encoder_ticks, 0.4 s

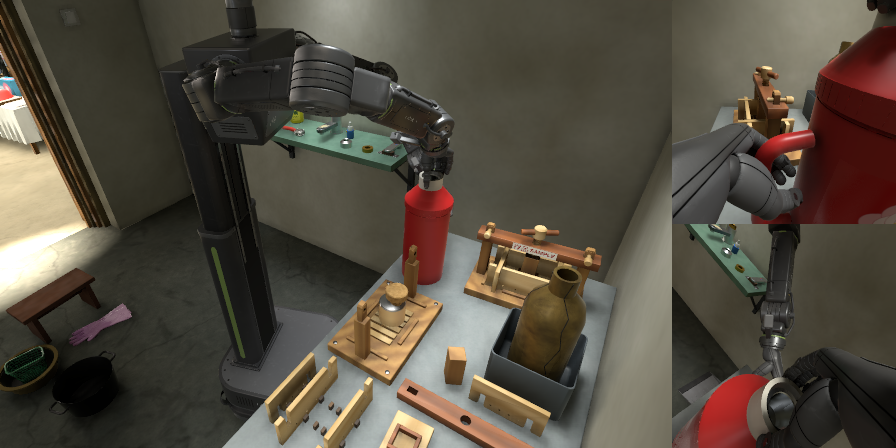R joints 106 28 -125 94 130 -31 -41, 514 -30 305, 0 -1 -100, 17 99 -1, 51, tips 12 8 104, 18 71 105, 3 72 105, -10 67 102, -23 67 92. L joints 66 35 -111 78 22 8 110, 536 45 143, -18 -72 -67, -97 25 0, 12, tips 13 -27 104, 18 -51 106, 3 -52 105, -10 -52 102, -23 -54 92. Torso joints 870. Base. Camera 546 -930 769, -25 79 -56, 96 27 -5
3253,2366,626,3116,3524,1697,1583,51,12,8,104,18,71,105,3,72,105,-10,67,102,-23,67,92,2802,2447,784,2932,2300,2138,3303,12,13,-27,104,18,-51,106,3,-52,105,-10,-52,102,-23,-54,92,870,0,0,2048

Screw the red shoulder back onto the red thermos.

3424,2248,395,3246,2942,1947,2572,36,14,30,101,17,57,104,3,65,104,-10,65,102,-23,67,92,2805,2445,782,2932,2301,2136,3306,12,13,-27,104,18,-51,106,3,-53,105,-10,-52,102,-23,-54,92,869,0,0,2048
